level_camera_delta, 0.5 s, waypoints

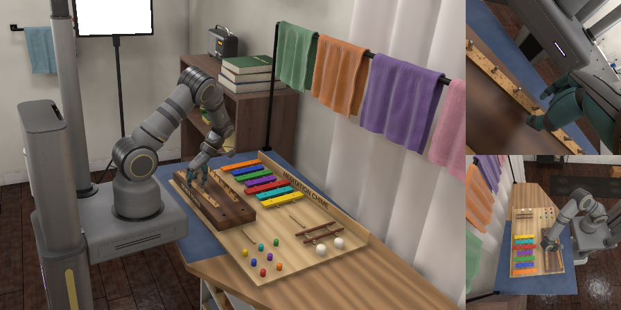R -94 763 1315, -1 100 1, -84 0 -55, 21, tips 13 16 104, 12 63 105, 6 36 62. Base. Camera 838, 2 44 90, 100 -4 0

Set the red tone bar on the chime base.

R558448519500538500499t500501500i500500500m500500500 B500500500
